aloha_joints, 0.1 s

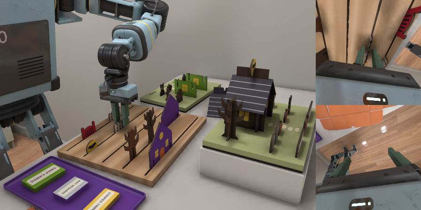R joints 68 102 -48 119 -81 90 -160, 310 -507 1057, 0 0 -100, 0 -100 0, 110. L joints 90 41 -98 113 69 -78 0, 394 164 844, 0 0 -100, -97 -23 0, 22. Torso joints 475. Base. Camera 1026 -334 1235, -63 67 -40, 74 67 -5
[1.562, 0.708, -1.717, 1.979, 1.211, -1.356, -0.008, 0.20, 1.189, 1.787, -0.833, 2.077, -1.419, 1.565, -2.800, 1.00, 0.475, 0.000, 0.000, 0.000]

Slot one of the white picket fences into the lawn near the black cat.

[1.552, 0.705, -1.721, 1.970, 1.199, -1.347, -0.009, 0.20, 1.189, 1.787, -0.833, 2.077, -1.419, 1.565, -2.800, 1.00, 0.475, 0.000, 0.000, 0.000]
